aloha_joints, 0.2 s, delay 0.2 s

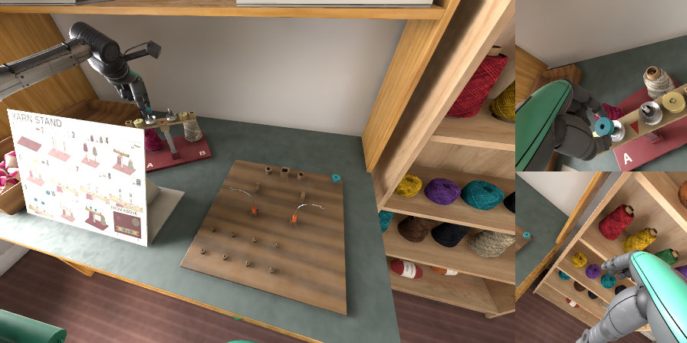R joints 49 91 7 118 98 -101 29, 352 -371 435, 0 0 -100, 100 0 0, 96, tips 15 -12 123, 21 106 124, 4 106 125, -13 107 122, -28 104 102. L joints 100 64 -89 75 65 -68 47, 619 477 219, 1 -1 -100, -85 -53 0, 10, tips 10 -31 125, 18 -67 126, 7 -45 70, -10 -42 63, -22 -41 56. Torso joints 270. Base. Head 12 39. Camera 126 18 508, 70 17 -70, 21 -98 -2
[1.739, 1.112, -1.545, 1.302, 1.129, -1.186, 0.817, 0.11, 0.010, -0.031, 0.125, 0.018, -0.067, 0.126, 0.007, -0.045, 0.070, -0.010, -0.042, 0.063, -0.022, -0.041, 0.056, 0.859, 1.589, 0.121, 2.052, 1.702, -1.771, 0.499, 1.00, 0.015, -0.012, 0.123, 0.021, 0.106, 0.124, 0.004, 0.106, 0.125, -0.013, 0.107, 0.122, -0.028, 0.104, 0.102, 0.270, 0.000, 0.000, 0.000, 0.214, 0.675]

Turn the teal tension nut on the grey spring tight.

[1.739, 1.112, -1.546, 1.302, 1.130, -1.186, 0.816, 0.00, 0.008, -0.047, 0.122, 0.024, -0.049, 0.121, 0.007, -0.045, 0.070, -0.010, -0.042, 0.063, -0.021, -0.041, 0.055, 0.859, 1.590, 0.121, 2.052, 1.702, -1.771, 0.500, 1.00, 0.015, -0.012, 0.123, 0.021, 0.106, 0.124, 0.004, 0.106, 0.125, -0.013, 0.107, 0.122, -0.028, 0.104, 0.102, 0.270, 0.000, 0.000, 0.000, 0.217, 0.675]
